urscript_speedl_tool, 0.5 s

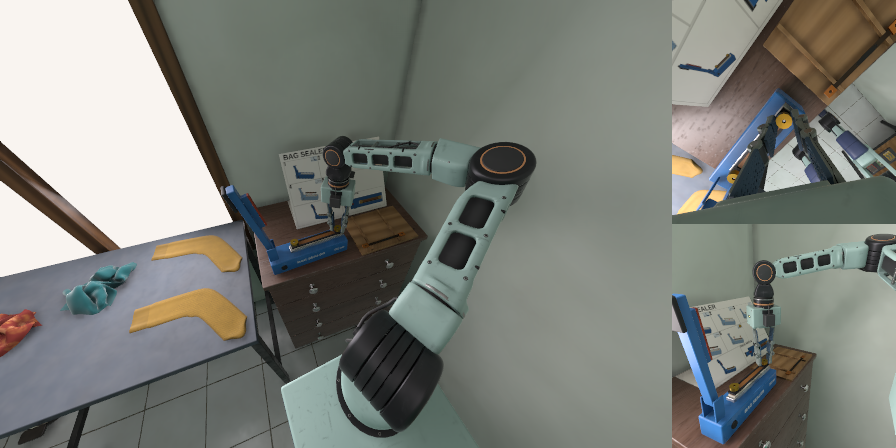R 6 574 544, -1 100 0, 98 1 -22, 26. Base. Camera 687, 0 72 69, 100 0 0

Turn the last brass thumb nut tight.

speedl(in_tool([0.001, 0.001, 0.000, -0.01, 0.00, 0.23]), a=5)
rq_move(221)
set_base([0.000, 0.000, 0.000])
